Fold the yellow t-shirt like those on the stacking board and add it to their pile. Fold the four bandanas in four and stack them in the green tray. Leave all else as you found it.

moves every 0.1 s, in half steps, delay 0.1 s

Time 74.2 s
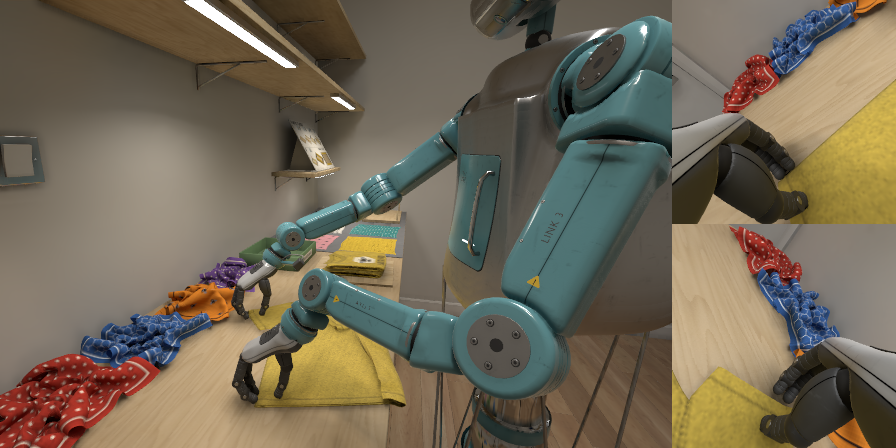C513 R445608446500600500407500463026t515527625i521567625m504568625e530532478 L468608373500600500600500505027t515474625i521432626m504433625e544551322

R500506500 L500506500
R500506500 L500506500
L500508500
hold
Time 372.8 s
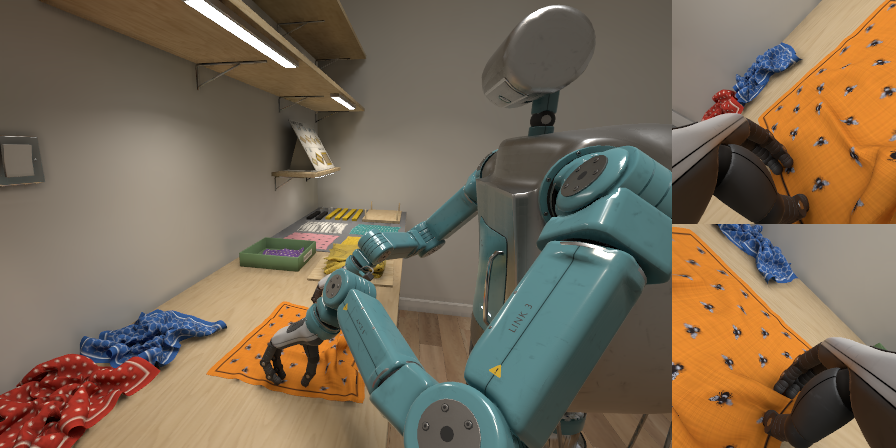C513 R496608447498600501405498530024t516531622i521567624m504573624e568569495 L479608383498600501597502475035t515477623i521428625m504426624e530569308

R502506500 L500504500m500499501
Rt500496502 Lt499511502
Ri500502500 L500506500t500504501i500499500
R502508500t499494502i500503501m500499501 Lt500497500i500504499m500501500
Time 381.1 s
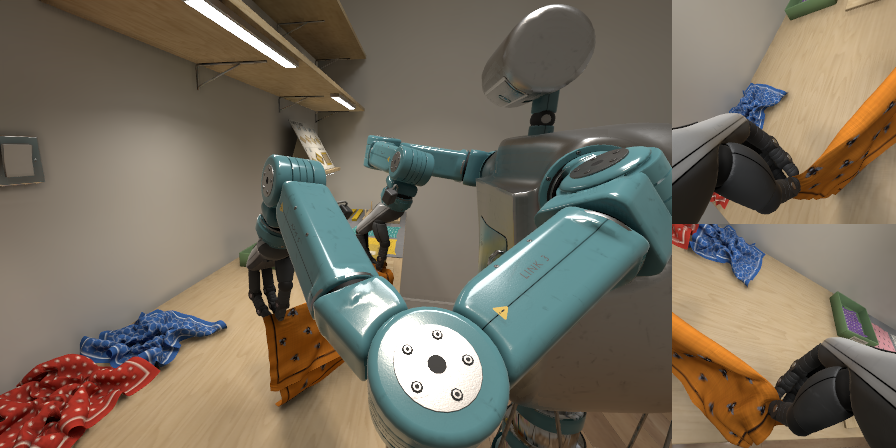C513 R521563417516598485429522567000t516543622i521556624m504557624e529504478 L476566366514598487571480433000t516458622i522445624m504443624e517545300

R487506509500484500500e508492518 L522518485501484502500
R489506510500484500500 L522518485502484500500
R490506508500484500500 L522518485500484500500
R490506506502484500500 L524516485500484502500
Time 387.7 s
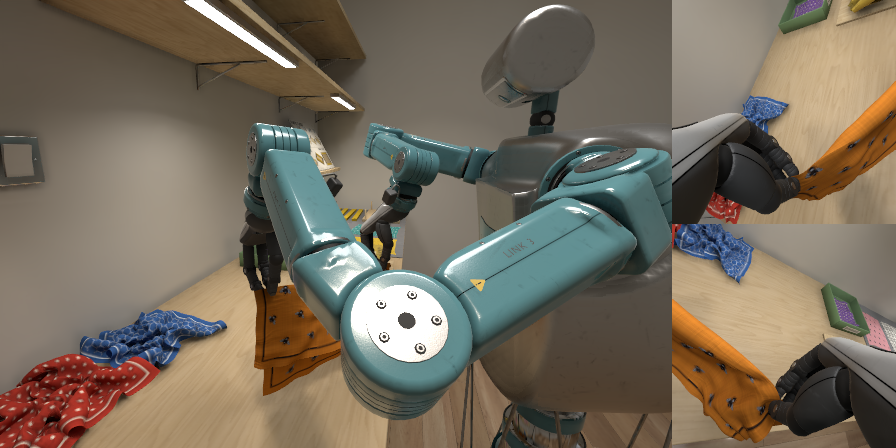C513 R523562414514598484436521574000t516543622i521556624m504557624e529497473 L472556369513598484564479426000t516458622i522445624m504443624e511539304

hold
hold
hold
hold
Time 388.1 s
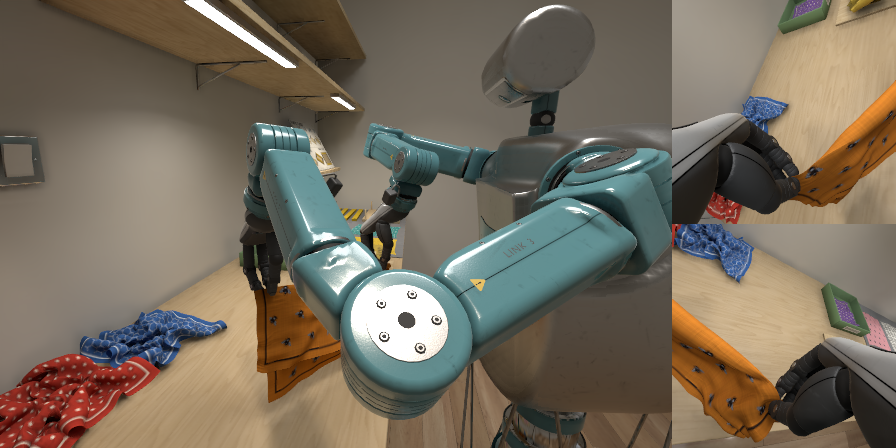C513 R523562414514598484436521574000t516543622i521556624m504557624e529498473 L472556369513598484563479426000t516458622i522445624m504443624e511539304

hold
hold
hold
hold
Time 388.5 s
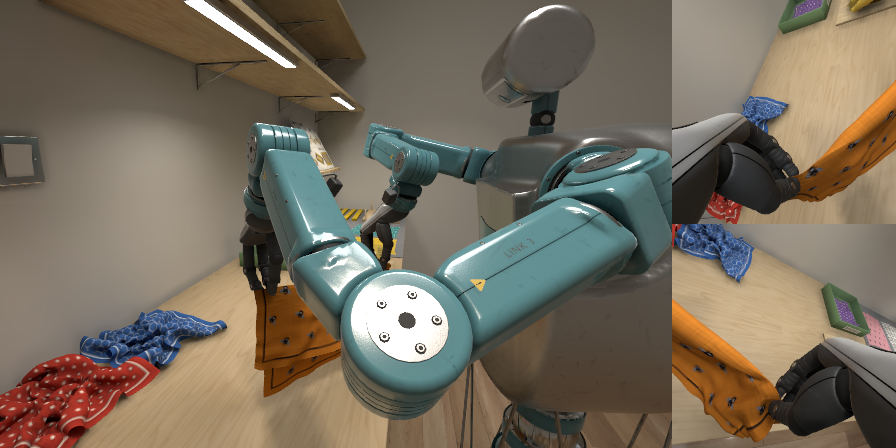C513 R523562414514598484436521574000t516543622i521556624m504557624e529498473 L472556369513598484564479426000t516458622i522445624m504443624e511539304

hold
hold
hold
hold
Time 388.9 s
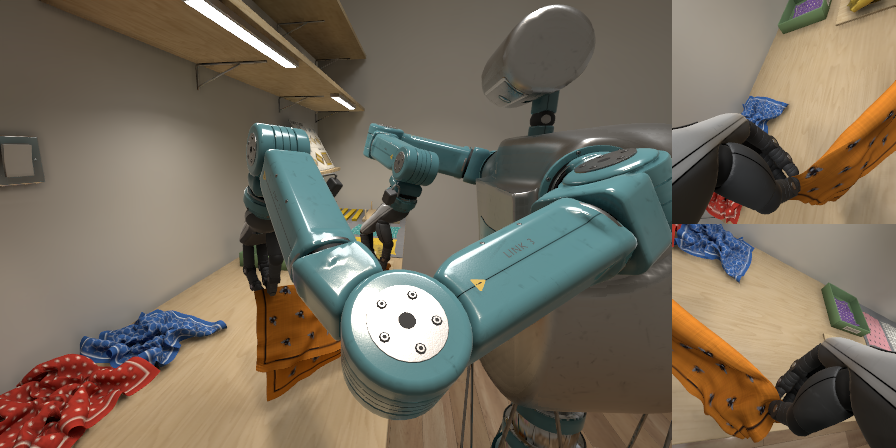C513 R523562414514598484436521574000t516543622i521556624m504557624e529498473 L472556369513598484564479426000t516458622i522445624m504443624e511539304

hold
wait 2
R498502500 L498502501
R497506497 L496506501
R495510497500500502500 L492510500
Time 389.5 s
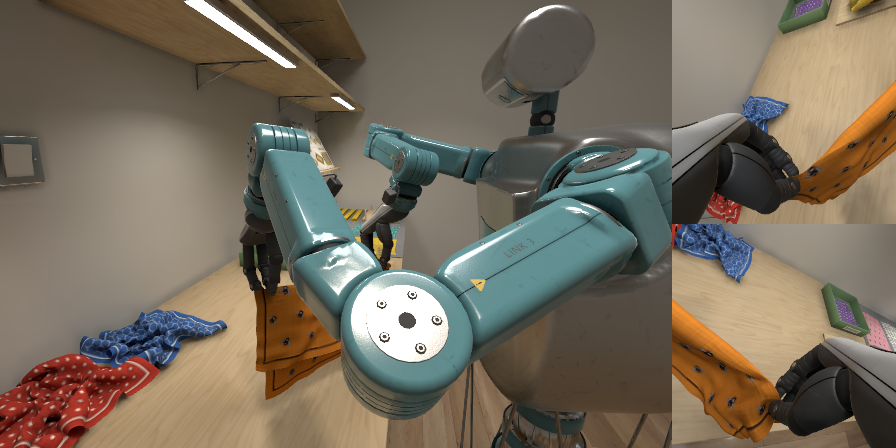C513 R523562414514598484436521574000t516543622i521556624m504557624e529498473 L472556369513598484564479426000t516458622i522445624m504443624e511539304

R493512494 L489514502
R491514496 L487518503
R489516495500502500500 L485520505
R490516498 L484520506
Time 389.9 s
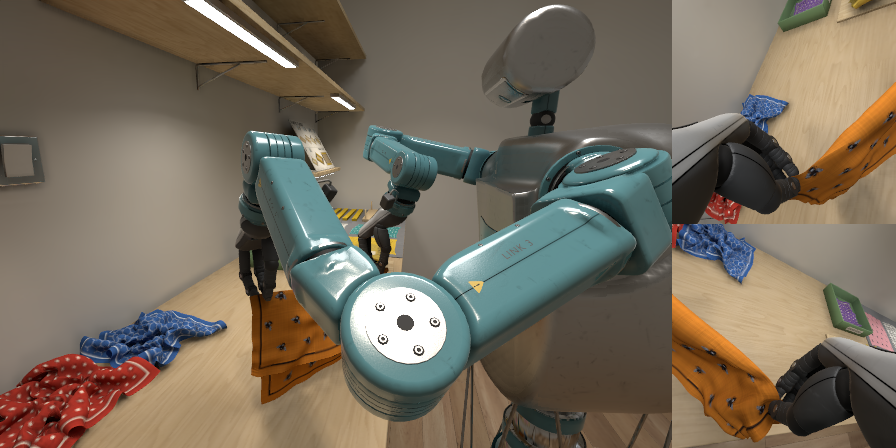C513 R521565413513598484436521574000t516543622i521556624m504557624e528499472 L470559369514598484564479426000t516458622i522445624m504443624e511540305

R492516500 L484520506
R493514504 L483518510
R493514504 L483518512
R493512504 L484516515
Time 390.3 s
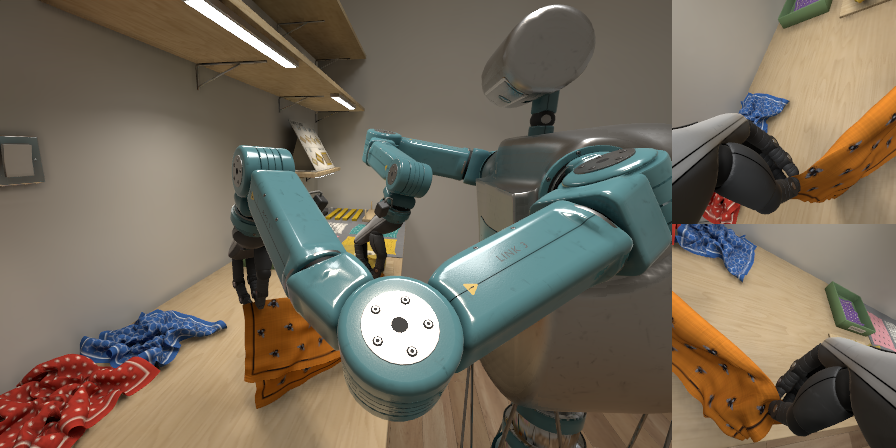C513 R519568413513598484436521574000t516543622i521556624m504557624e528501472 L467563371514598484564479426000t516458622i522445624m504443624e511542307

R493512504 L485516513
R492514506 L489518512
R492516508 L491522510
R491516512 L496526509
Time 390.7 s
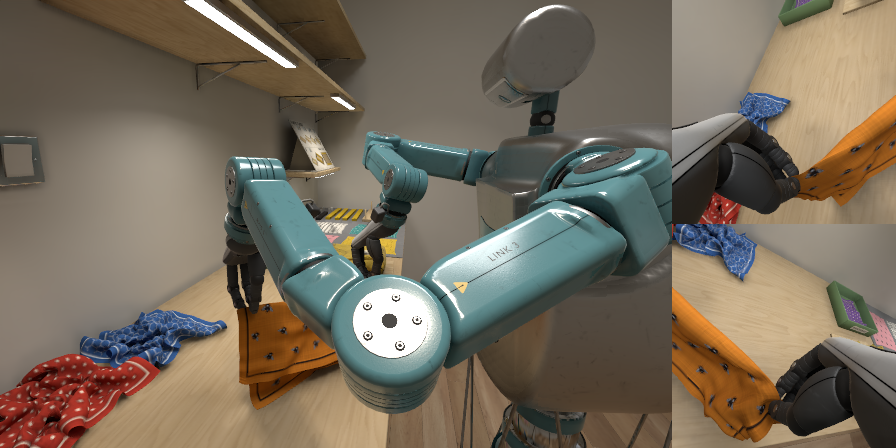C513 R518571414513598484436521574000t516543622i521556624m504557624e528503473 L463567373514598484564479426000t516458622i522445624m504443624e510543310

R490514514 L499526506
R492514515 L501526502
R494514515 L501526502
R494514517 L501528502
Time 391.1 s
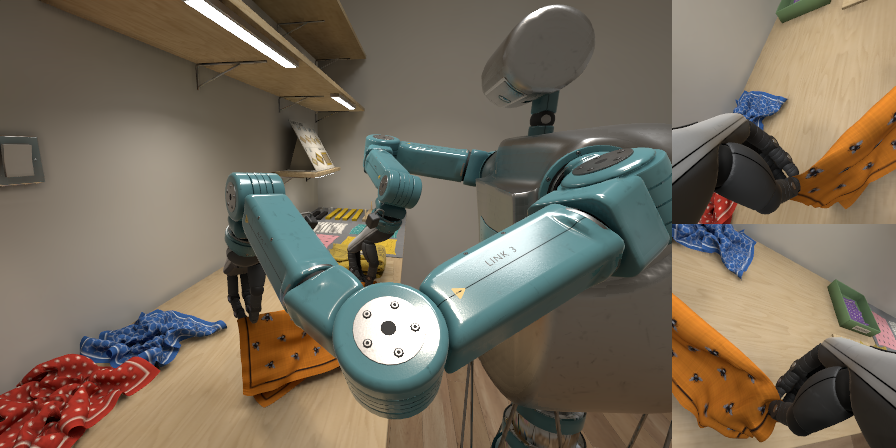C513 R516574417513598484437521574000t516543622i521556624m504557624e528505476 L463572375514598484563479426000t516458622i522445624m504443624e511545310

R494514517 L503526503
R495512513 L503522503
R496510509 L503520503
R496508507 L502516500
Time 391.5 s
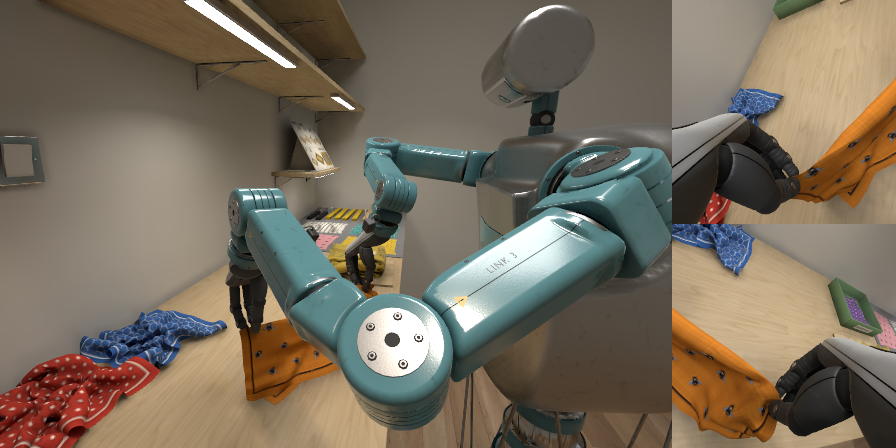C513 R515577420513598484436521574000t516543622i521556624m504557624e529506478 L463577376513598484564479426000t516458622i522445624m504443624e512548310

R497506505 L502510500
L500504500
hold
R500500500
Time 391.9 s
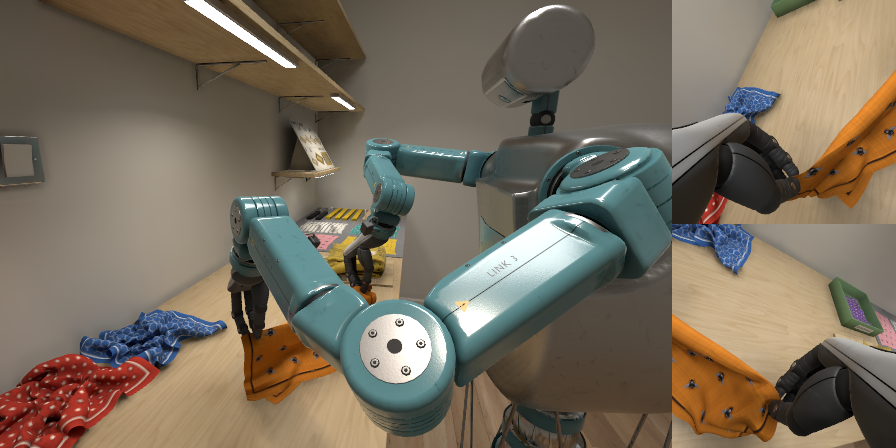C513 R514578421513598484436521574000t516543622i521556624m504557624e529507479 L464580376513598484564479426000t516458622i522445624m504443624e513549310

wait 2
R499494504 L501492502500498500500
R496488509500498502500 L501484502502496500500
R494478515501494502500e509476514 L503474503503494503500
R491472519503492503500 L505466503503494503500
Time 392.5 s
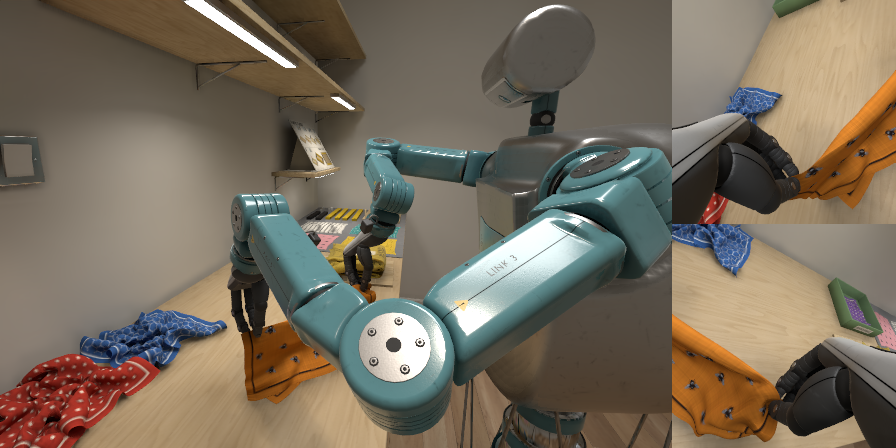C513 R514577422513598484436521574000t516543622i521556624m504557624e530506480 L464579376514598485564479426000t516458622i522445624m504443624e513548310

R488464524505490503500 L507456506503492505500
R485460529505488505500 L506450508503488505500
R481458535505488505500 L506448508505486505500
R476462533505488505500 L506450508507488506500
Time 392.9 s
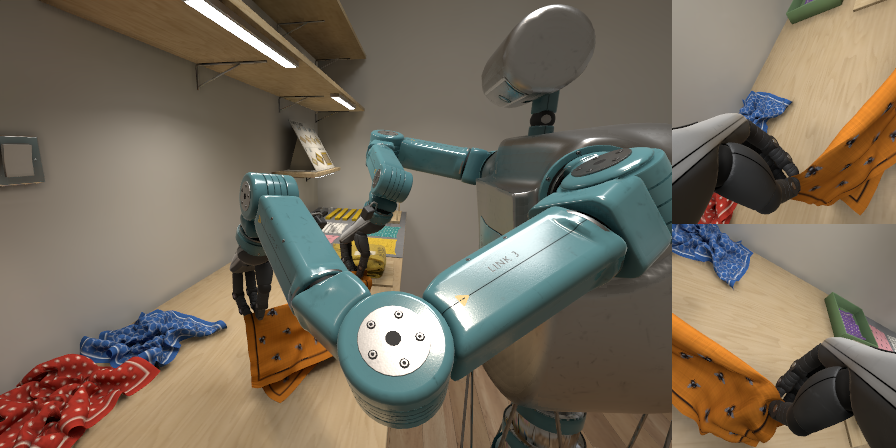C513 R511570427511599488430516570000t516543622i521556624m504557624e533500485 L465570377511599488570484430000t516458622i522445624m504443624e512546310

R468470531507486506500 L505462503507486506500
R462482530506484508500 L501470502505484505500
R456490531506482508500 L497480503504482507500
R452494528504484507500 L492486506504484507500
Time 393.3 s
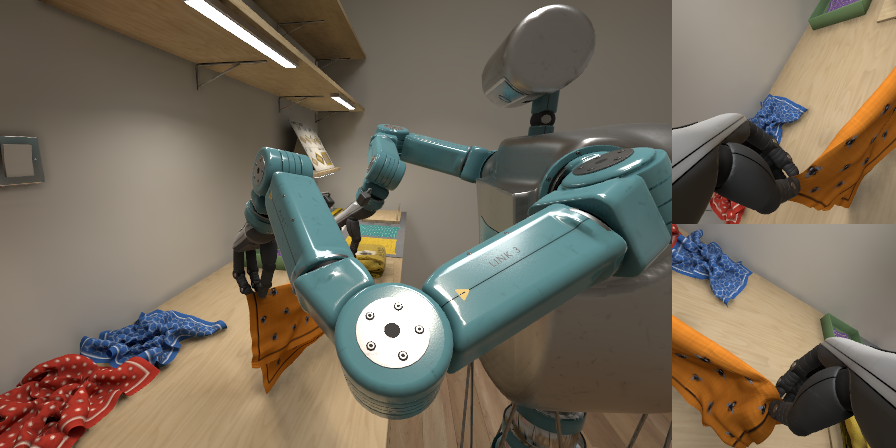C513 R505564434508599493423510563000t516543622i521556624m504557624e537497491 L466561378508599494577490437000t516458622i522445624m504443624e511544310

R450498527504486507500e512494517 L488492507504486507500
R451498525503486507500e512496517 L486492507503486507500
R451498525503486507500 L484492508503486507500e494494507
R451498525503486507500 L483494512503486507500
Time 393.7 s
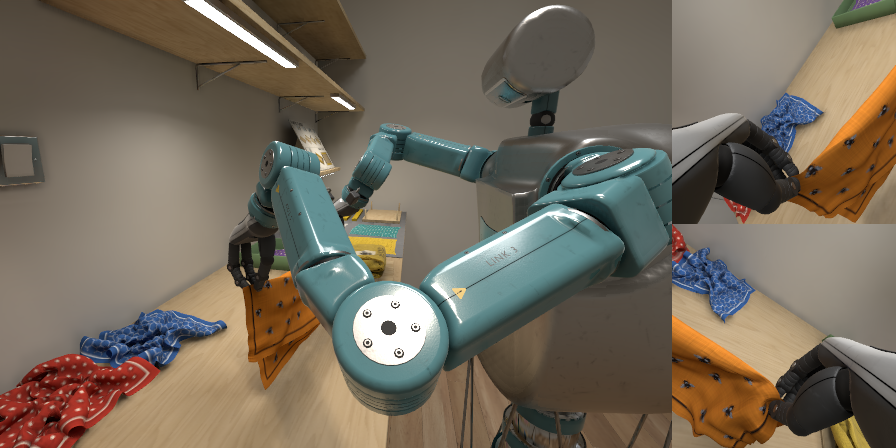C513 R494563440504600496416505554000t516543622i521556624m504557624e539496495 L464559380503600497584496446000t516458622i522445624m504443624e510544311

R449498523503488507500 L481494512503488507500
R449500523503488507500 L481496512503488505500
R449500523503486507500 L479496511503488505500
R451500523503486507500 L478496513503486507500
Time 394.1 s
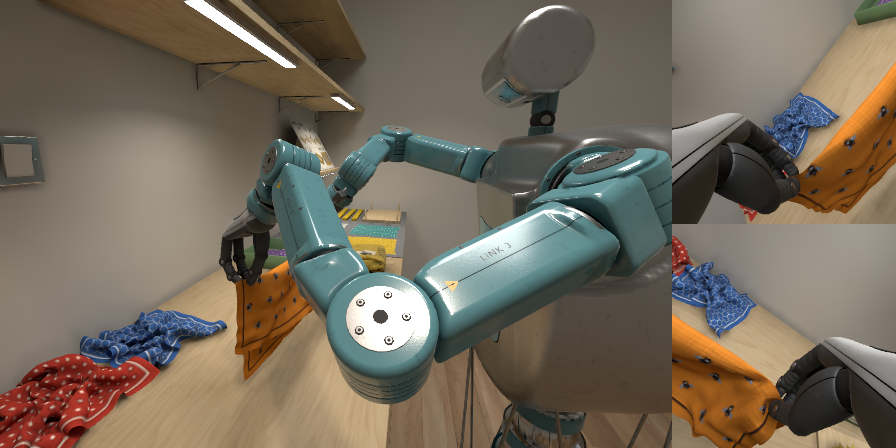C513 R484563445500600499411500546000t516543622i521556624m504557624e541498497 L460558382499600499589500454000t516458622i522445624m504443624e509543313

R451498523503486507500 L478494513503486507500
R449498523502486509500 L476496513504486507500
R449498523504484509500e503504505 L476496513504484509500
R452500521504482509500e501502502 L478498513504482509500
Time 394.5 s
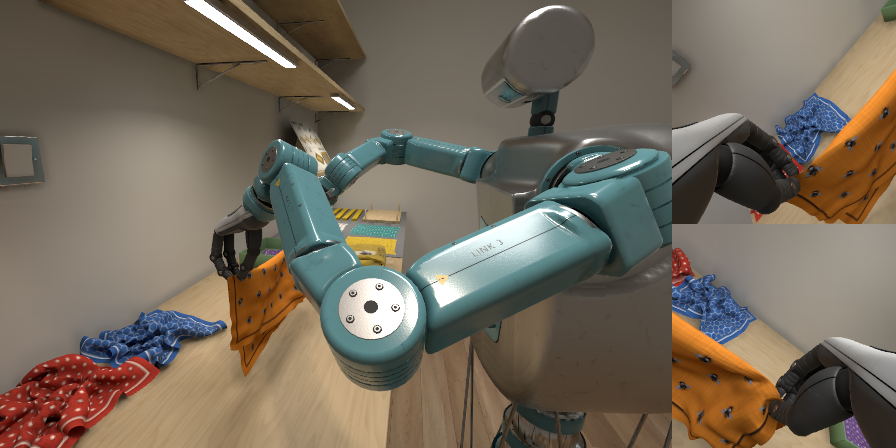C513 R473562450495600500407495537000t516543622i521556624m504557624e541500499 L455557385495600501593505464000t516458622i522445624m504443624e508543317

R459498517504480509500 L483496512504480509500
R472504514504478511500 L487502509504478509500
R492522506502486509500 L499516504502484509500
R509540498501494504500 L513534499501494504500
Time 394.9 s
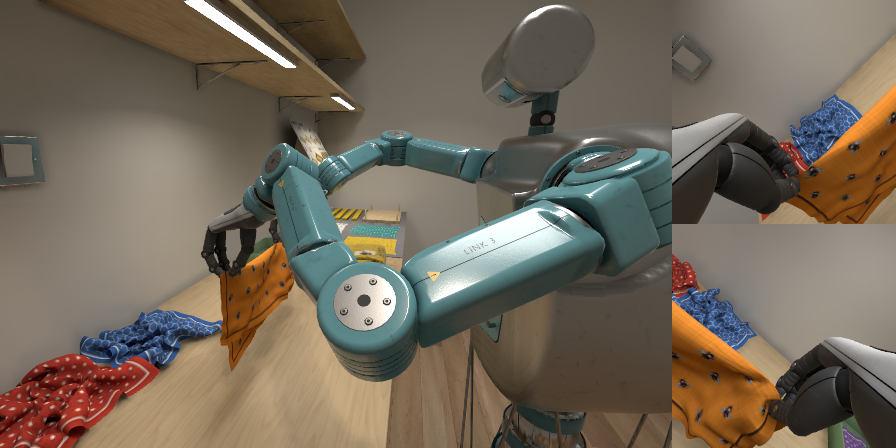C513 R464563453488599502403488523000t516543622i521556624m504557624e542501500 L450556387488599503597512477000t516458622i522445624m504443624e507544321

R520548494 L520544494
R524550493 L524546493
R528548494500500498500 L530544495500500498500
R532544495e500514502 L534544494
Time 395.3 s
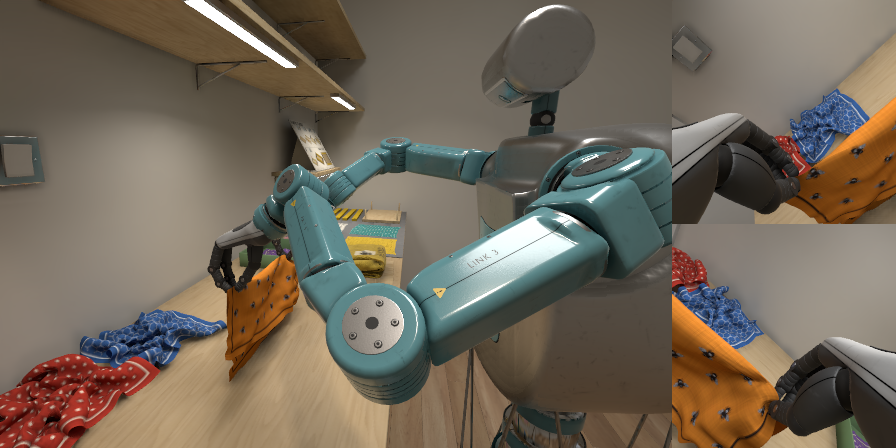C513 R467572453486599502403486520000t516543622i521556624m504557624e543506502 L454564387486599503597514480000t516458622i522445624m504443624e511549319

R534540494499500498500 L537542492499500498500
R535534492499500498500 L539540491499500498500
R537534492 L541538491499500496500
R537534492500500498500 L541538491e522516478
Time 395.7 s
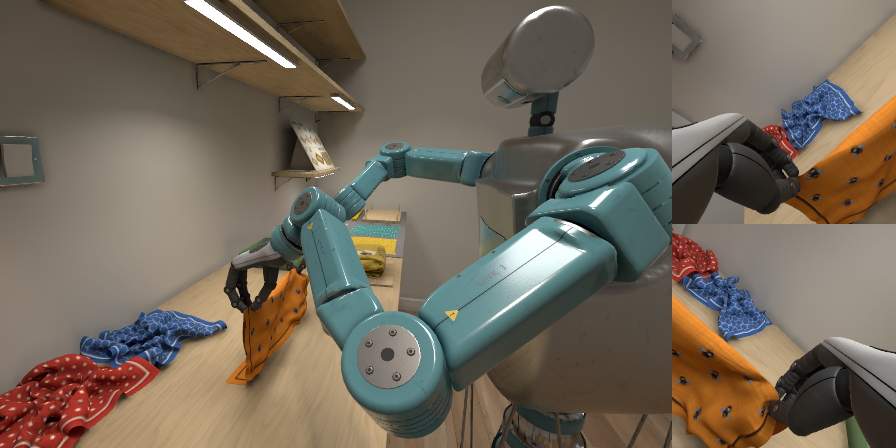C513 R474580452488599502403488520000t516543622i521556624m504557624e543510503 L462573385487599502597513480000t516458622i522445624m504443624e515555315

R534532494 L541538491e522514476
R534530494499500496500 L541536491500500498500
R534530494 L541538491499500496500
R532530493 L541538491
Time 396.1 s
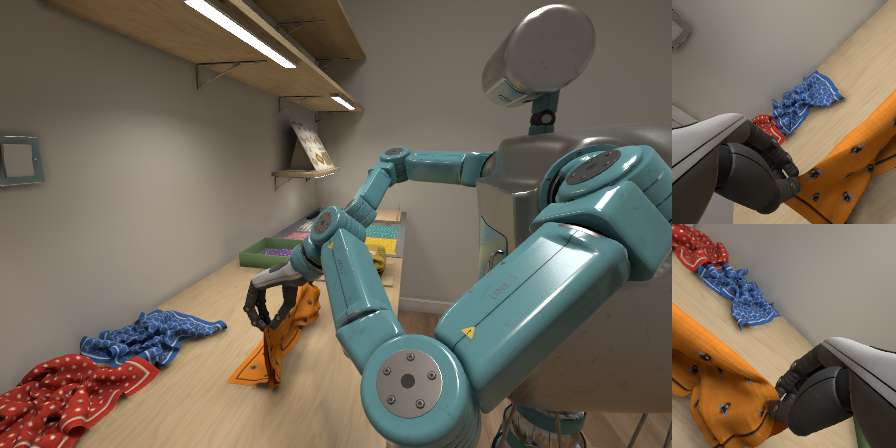C513 R482587450489599502403489520000t516543622i521556624m504557624e544514504 L470581384489599502597511480000t516458622i522445624m504443624e519559310

R530530493499500498500 L541538491499500496500
R530528493499500496500 L541538491
R530528495499500496500 L541538493499500496500
R528528494499500496500e499512498 L541536493
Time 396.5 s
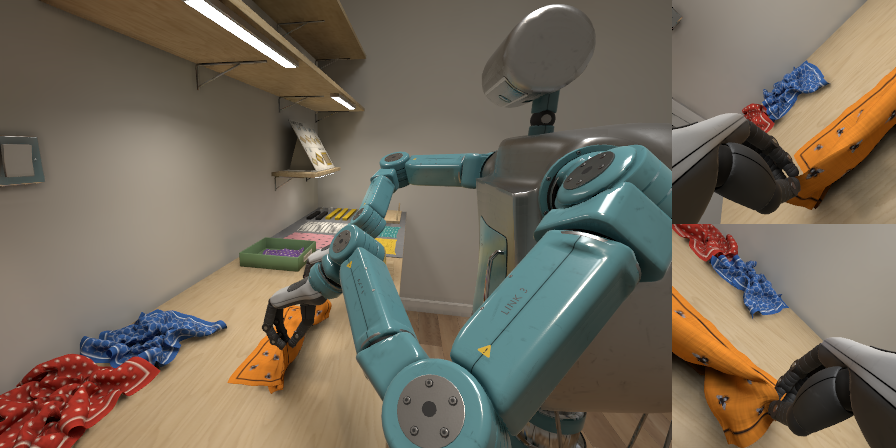C513 R488593449491600501402491520000t516543622i521556624m504557624e545518505 L479589382491600502598509480000t516458622i522445624m504443624e524563307

R528528494 L541536491499500496500
R530526493501500496500 L541536491
R532526493499500496500 L541536491499500496500
R532526493 L543536492
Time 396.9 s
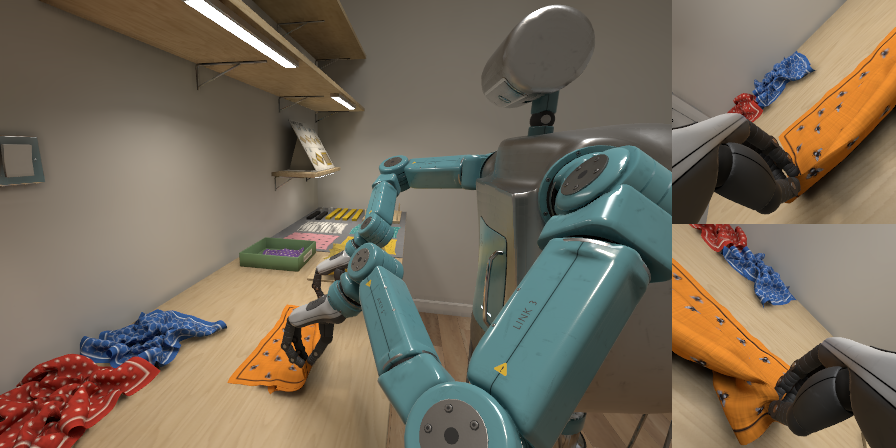C513 R495599447494600501402494520000t516543622i521556624m504557624e545521505 L488596380494600501598506480000t516458622i522445624m504443624e530566304

R530522493499500498500 L537532492
R528520494 L530526493499500498500e515504487
R522514495500500498500 L522518495
R517510498 L515514497
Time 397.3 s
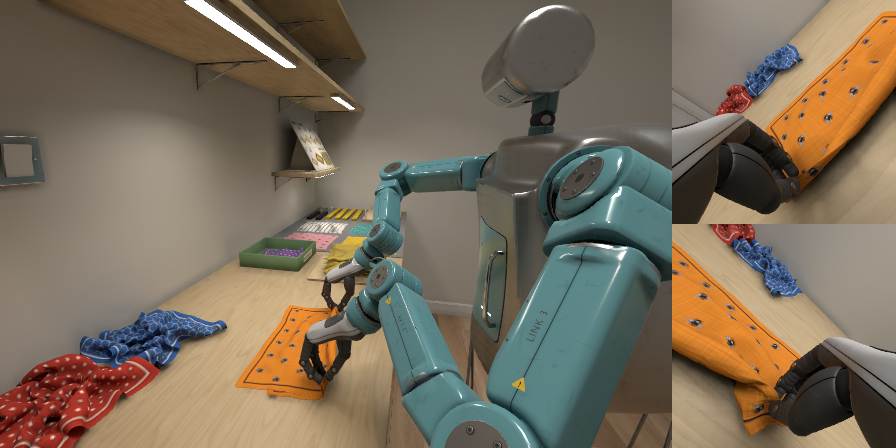C513 R501603446496600500402496520000t516543622i521556624m504557624e546525505 L496603379496600501598504480000t516458622i522445624m504443624e534568302

L509508498500500498500
R502502500
hold
hold
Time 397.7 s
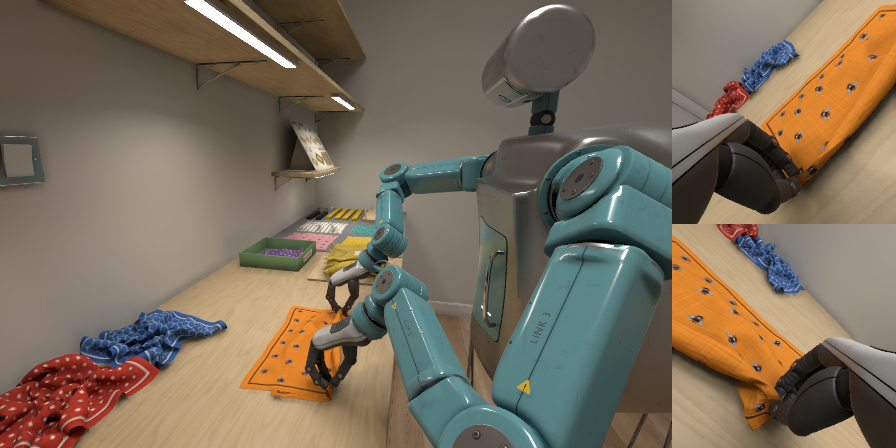C513 R503605446496600500402496520000t516543622i521556624m504557624e546526505 L498605378497600501598503480000t516458622i522445624m504443624e535569301

hold
R502500499 L502500500
R504500499 L506500499
R507498497t500502499i500496499m500501500 L508498500t500497499i499503499
R506498499t500494501i500501500m500503501e498492500 L506498499t499505502i499497501m500497501
R506498499t500489502i500506501m500505502 L506498499t499510502i500493501m500495501
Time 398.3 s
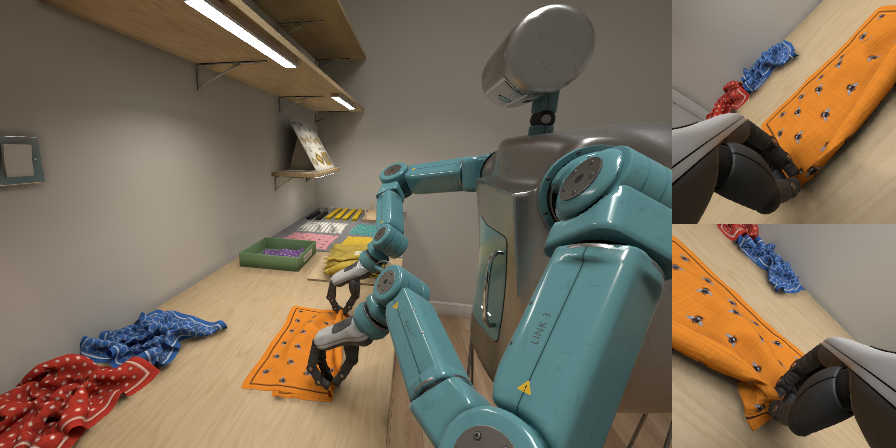C513 R504605445496600500402496520000t516543622i521556624m504557624e546526505 L499605378497600501598503480000t516458622i521445624m504443624e536569301

R507496497t500489502 L507496497t499510502
R507496497t500489502i500508501m500506501 L507496497t500510501i500493501m500494501
R506494499t500495501i500503501m500503500 L504494499t500504500i500498500m500498500
R506494499t500494500i500505500m500506500 L506494499t500506500i500495500m500494500
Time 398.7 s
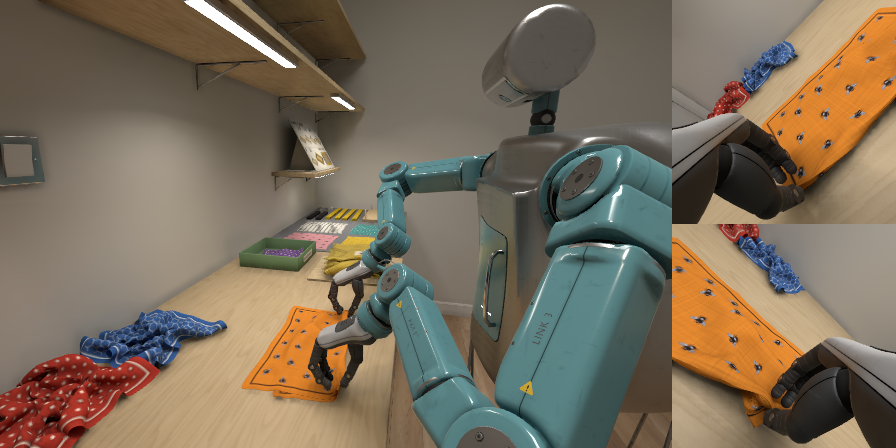C513 R506604445496600500402496520016t515532624i521562625m504562625e546525505 L500604378497600501598503480016t515468624i521438625m504438625e536569300

R506492499t500499500i500501500m500502500 L506492499t500502500i500498500m500498500
R502488499t500494500i500506500m500506500 L504490499t500507500i500493500m500493500
R498484500t500493500i500507500m500506500 L498484500t500507500i500493500m500494500
R494474501t500494500 L496472501
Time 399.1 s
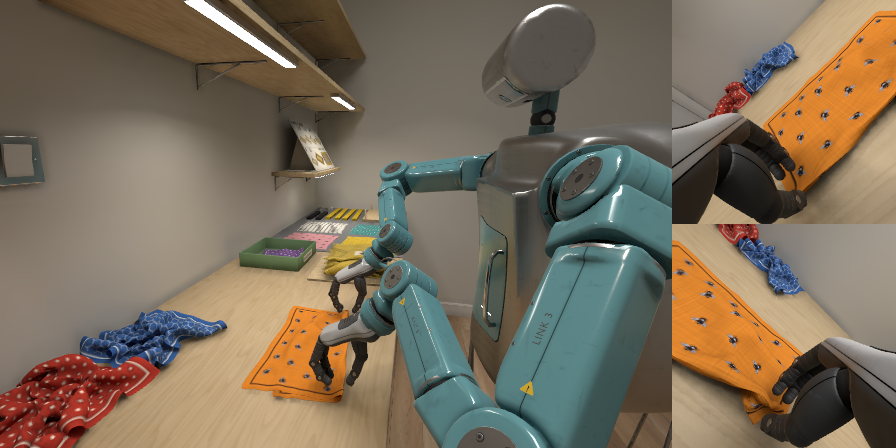C513 R507602445496600500402496520025t515527624i521566625m504567625e546524505 L501602377497600501598503480025t515473624i521433625m504433625e536569300

R492464500 L491462502
R487452503499500498500 L485454503500498498500m500499500
R482450508499502494500t500498500i500501500m500502500e503458507 L476450505499498496500t500502500i500498500m500497500
R476452515500504492500t500493500i500507500m500507500e503456505 L468452507498496491500t501507500i500493500m500493500
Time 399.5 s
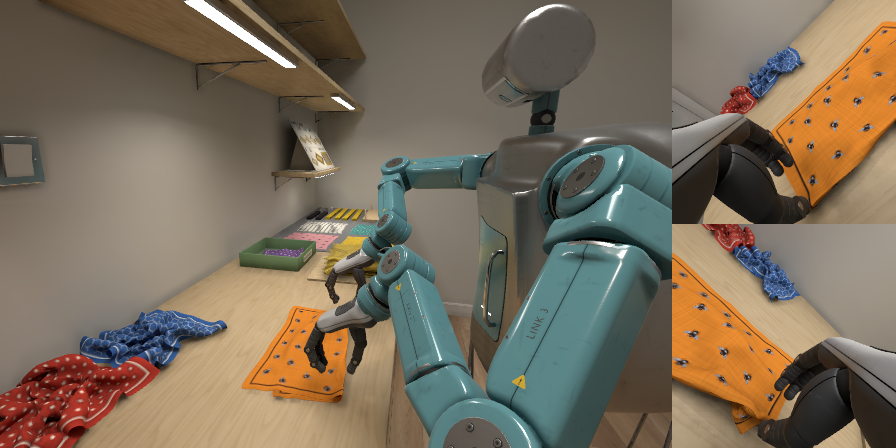C513 R505595445497600500402497520036t515522624i521573625m504572625e547520506 L499595378497600501598503481036t515479624i521428625m504428625e533567302

R471458518498506489500e503460503 L459458507496494489500
R469464519499506487500 L451464507496494489500
R469468519499506487500 L447468508496494489500t500502500
R466474521498506489500 L445474507498494491500
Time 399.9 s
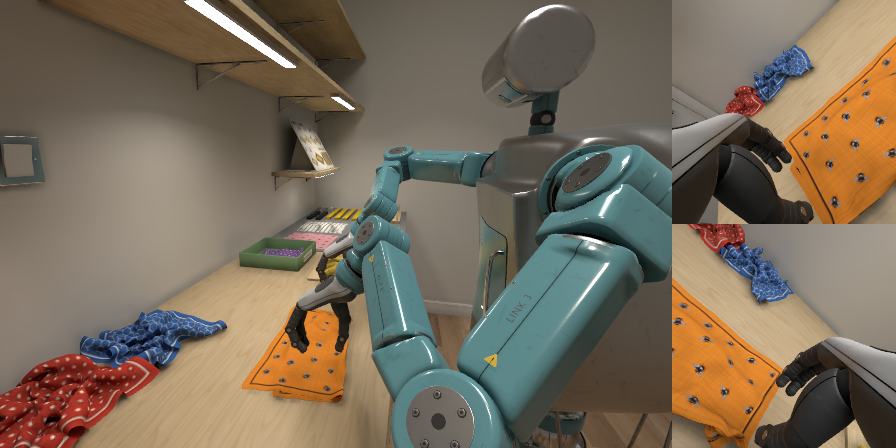C513 R500586449504600499403504524049t515515624i521579625m504579626e547512507 L491586379504600499599496484049t515485624i521421625m504421625e525564308

R466480521498504491500 L444480509498496491500e467476525
R471488520498504491500 L449488508497496493500
R473492518499504494500 L455492506499496494500
R481494512499502496500 L466496504499498496500
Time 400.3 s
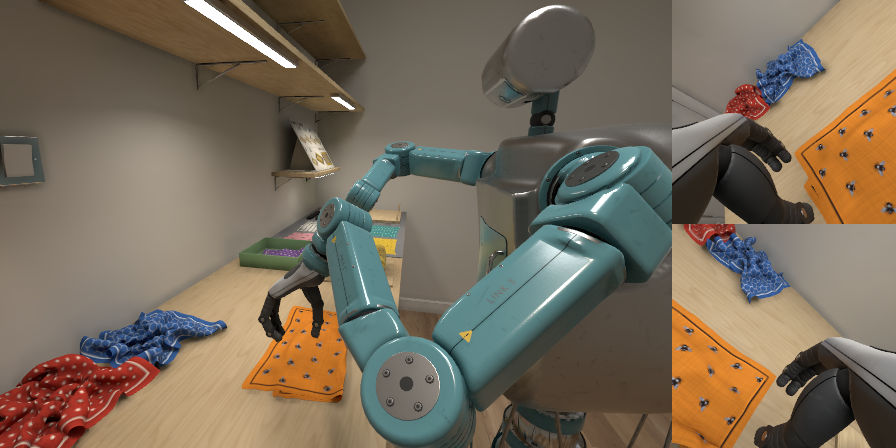C513 R493582453512599498404512527050t515515624i521579625m504579626e548509507 L480582381511599497599489488050t515486624i521421625m504421625e518559314

R488498507 L477496503
R493500504500500498500 L489500502
L496500499500498500500
L500500500
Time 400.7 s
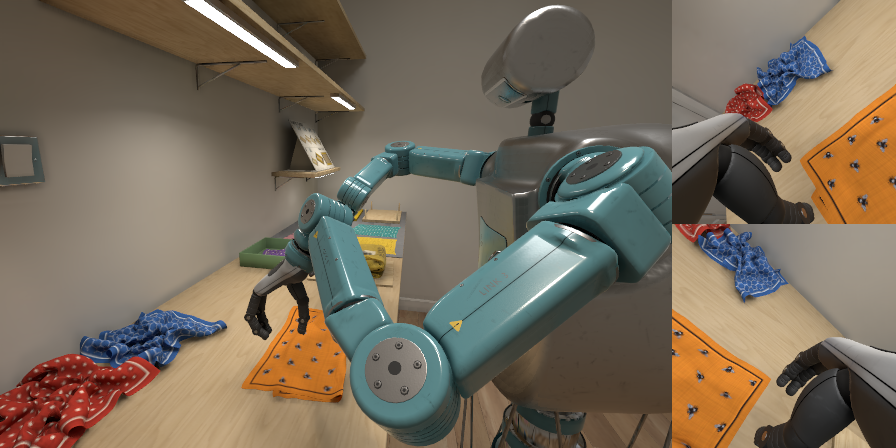C513 R490581455514599497405514528050t515515624i521579625m504579626e547508507 L475581381513599497598486488050t515486624i521421625m504421625e516558316

hold
hold
hold
R496504501500502502500i500499500 L496504501500500502500
R489510502501502504500 L491510504501500502500
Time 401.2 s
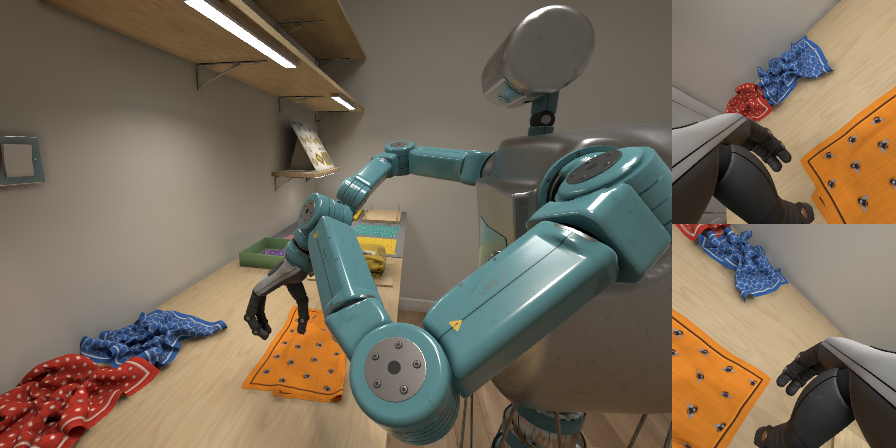C513 R490581455514599497405514528050t515515624i521579625m504579626e547508507 L475581381513599497598486489050t515486624i521421625m504421625e516558317

R480518499501504504500 L486520507501498504500
R473524500503504507500 L480526506501496506500
R469534501502506511500e482518481 L478536507502494511500
R467542500503508513500 L477542509503492513500
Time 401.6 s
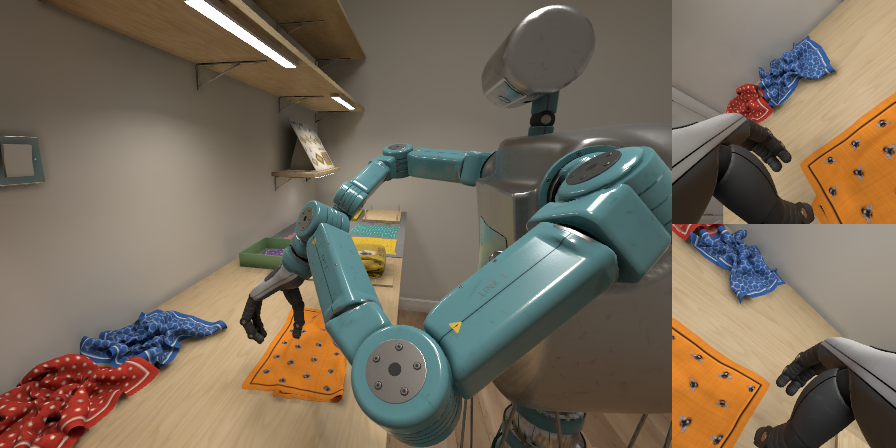C513 R486585455511599498405511530050t515515624i521579625m504579626e545511505 L472584382510599498599489491050t515486624i521421625m504421625e517559317

R469548499503508513500 L479548509503492513500
R476552498503508513500 L482552508501492513500
R485556501503508513500 L488556505502494511500
R494556501502506511500 L496556501502494509500
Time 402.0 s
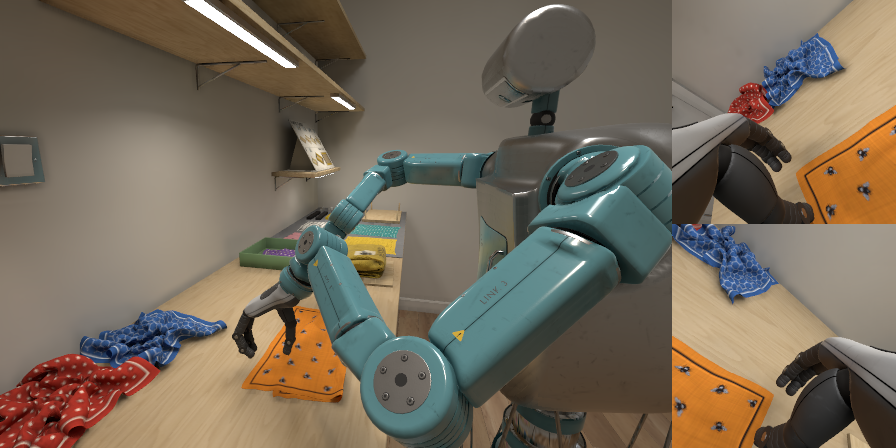C513 R480593455503600499406503535050t515515624i521579625m504579625e542517501 L468593384503600499600497495050t515486624i521421625m504421625e520563318

R498552500e493530488 L498552500
R500544500 L500544500
R500532502 L500532500500500502500
R500520500 L500522500e503500497
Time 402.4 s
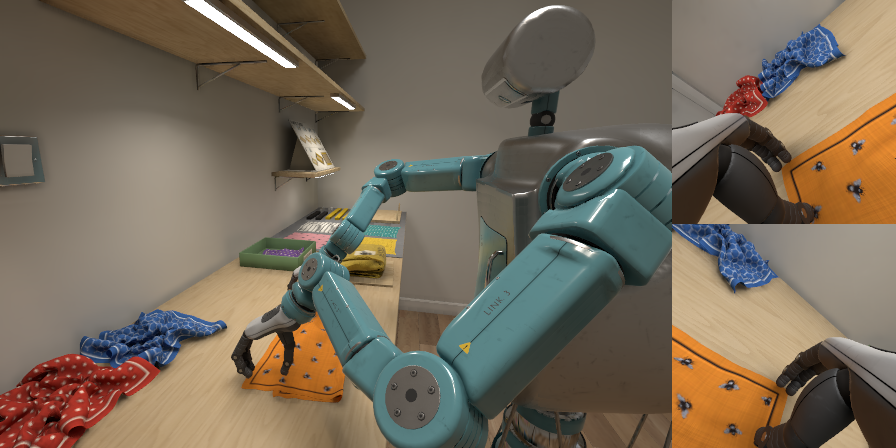C513 R479605455498600500408498538050t515515624i521579625m504579625e540524499 L467605384498600500600502499050t515486624i521421625m504421625e524567318

R500510500
R500504500
hold
L500500500
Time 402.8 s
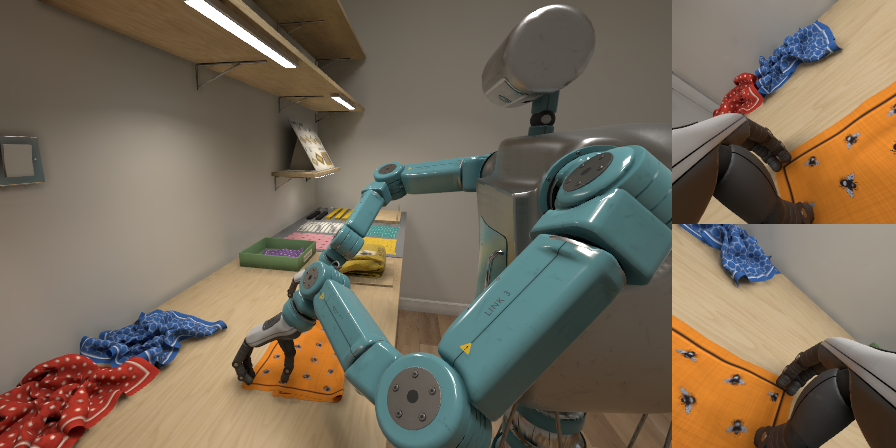C513 R479608455498600500408498538050t515514624i521579625m504579625e540525498 L467608384497600500600503499050t515486624i521421625m504421625e524567318

hold
L500502500
R500504500 L500504500
R500506500 L500506500
R500508500
L500506500
Lt500499501
R500506500t501502500i500499500m500499500 Lt500498500i500501500
R500506500502500500500t501506500i500496500m500498500 L500508500t500494500i500504500m500502500
Rt501501500i500499500m500499500 L500508500t500498500i500501500m500501500
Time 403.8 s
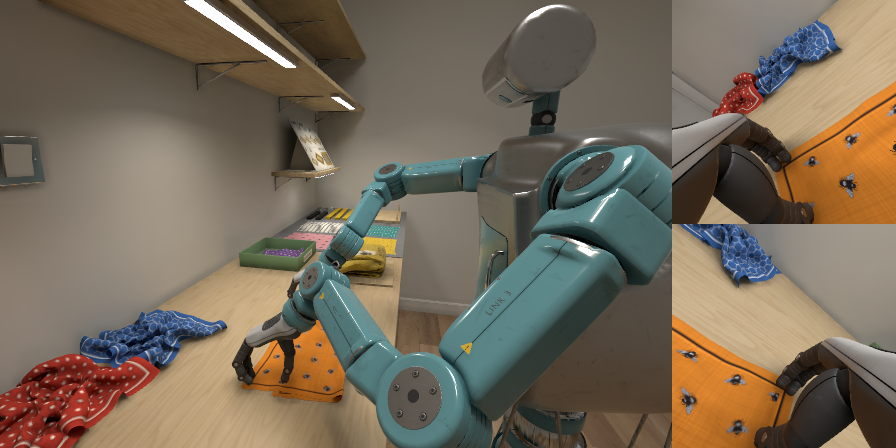C513 R479608455498600500408498538050t515514624i521579625m504579625e540525498 L467608385497600500600503499050t515486624i521421625m504421625e524567318

Rt501507499i500496499m500498499 L500506500t501493500i500503500m500502500
R500506502t500502500i500498500m500497500 Lt500498500m500502500
Rt500503500m500499500 Lt500498500m500501500
Rt501507500i500496500m500498500 Lt501493499i500505499m500503499
Rt500501500i500499500m500499500 Lt500498500i500501500m500501500
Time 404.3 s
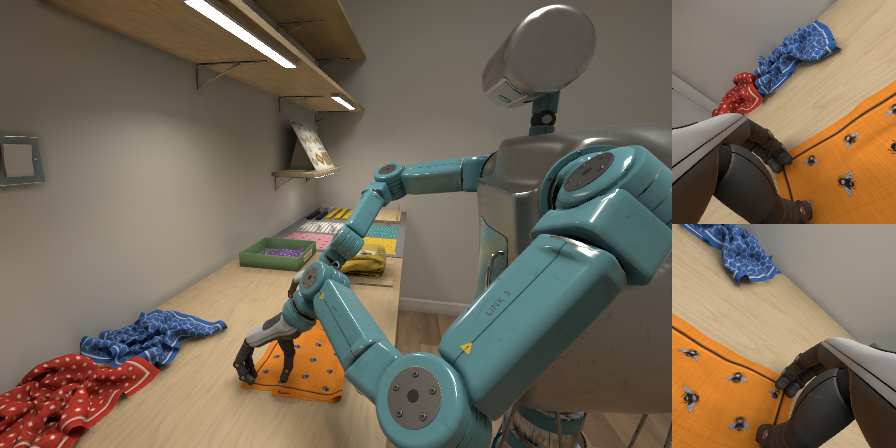C513 R479608455498600501408498538043t515517624i521574625m504576625e540526498 L467608385498600500600502499045t515483624i521425625m504423625e524567318

Rt500506500i500497500m500497500 Lt501493500i500503500m500502500
Rt500499500i500502500m500499500 Lt500499500i500500501m500500501
Rt500501500i500499500 Lt501494500i500503500m500502500
Rt500505500i500496500m500499500 Lt501500500i499500500m500500501
Rt500500501i500501500 Lt500494499i500503499m500502499
Rt500504500i500498500m500498500 Lt501490498i500506499m500504499
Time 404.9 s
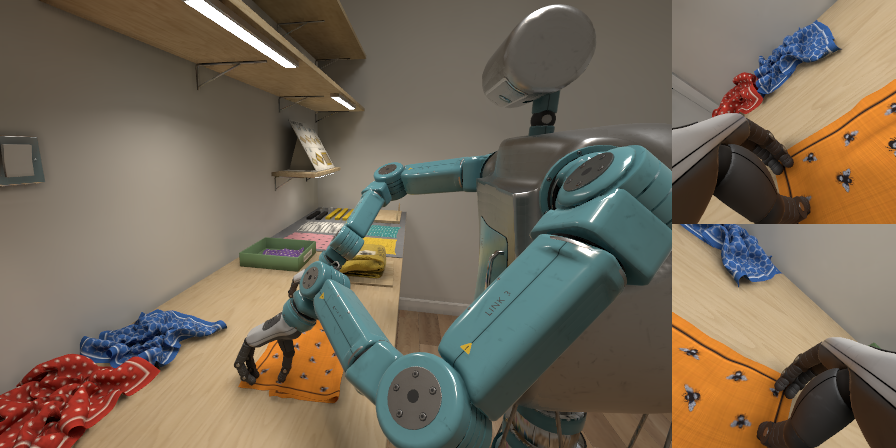C513 R479608455498600501408498538039t515520624i521572625m504574625e540526498 L467608385498600500600502499038t515479624i521428625m504426625e524567318

Rt500502500i500501500m500498500 Lt501487498i500508499m500505499
Rt500504500i500497500m500499500 L498506500
Rt501509498i500495499m500498499 L498506500t500493499i500505499m500503500
R500500500500500500500t500503500i500499500m500499500 L500500500t499510502i500494501m500499501
